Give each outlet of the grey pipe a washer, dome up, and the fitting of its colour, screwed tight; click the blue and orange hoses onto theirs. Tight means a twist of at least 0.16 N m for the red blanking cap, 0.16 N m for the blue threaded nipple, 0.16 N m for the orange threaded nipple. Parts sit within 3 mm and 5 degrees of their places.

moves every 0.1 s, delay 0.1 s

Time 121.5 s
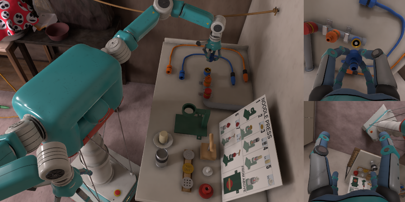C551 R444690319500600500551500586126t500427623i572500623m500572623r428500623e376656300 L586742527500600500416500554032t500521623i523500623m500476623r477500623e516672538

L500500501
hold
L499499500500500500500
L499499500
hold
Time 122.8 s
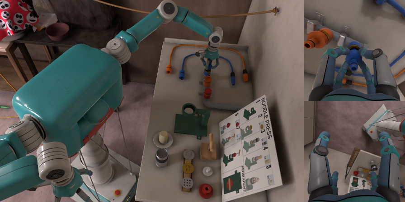C551 R444690319500600500551500586126t500427623i572500623m500572623r428500623e376656300 L586759528500600500412500548032t500521623i523500623m500475623r477500623e520676535

L500507500i486499494m498516494r516499493
Li486499494m498516494r517499493
Lt500487495i484499493m498518493r519499492
Lt500486494i482499491m498520491r521499490
Lt500484493i480499490m498522490r522499489
L500501500499504500500i480499490m498522490r522499489
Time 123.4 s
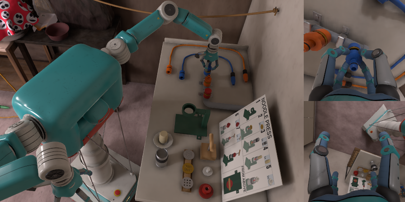C551 R444690319500600500551500586126t500427623i572500623m500572623r428500623e376656300 L586762528500600500412500547032t500521623i523500622m500476623r477500623e521677534

L500501500499511500500i480499491m498522490r522499489
L500501500500522500500i480499490m498522490r522499489
L500501500500533500500i480499490m498522490r522499489
L500501500500543499500i480499490m498522490r522499489
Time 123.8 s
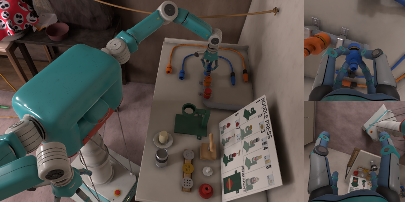C551 R443690319500600500551500586126t500427623i572500623m500572623r428500623e376656300 L586762528500600500421500562032t500521623i522500622m500476623r477500623e521677535

L500501500500553499500i480499490m498522490r522499489
L500501500500559500500i480499490m498522490r522499489
L500501500501560500500i480499491m498522490r522499489e501499498
L499501500500559499500i480499491m498522490r522499489
